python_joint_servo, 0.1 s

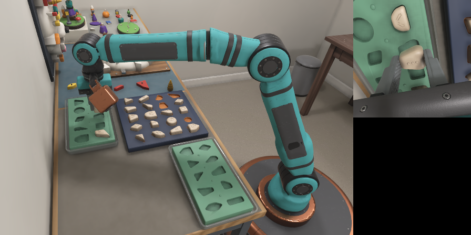R joints 23 23 74 0 82 -112, 828 -318 76, 0 0 -100, -100 2 0, 35. Base. Camera 824 493 673, -27 -72 -64, -95 31 6
arm.servo_j([0.394, 0.405, 1.291, 0.000, 1.439, -1.946])
arm.gripper.move(0.035)
base.move(0.000, 0.000, 0.000)

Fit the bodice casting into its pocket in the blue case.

arm.servo_j([0.428, 0.312, 1.400, 0.001, 1.425, -1.604])
arm.gripper.move(0.026)
base.move(0.000, 0.000, 0.001)
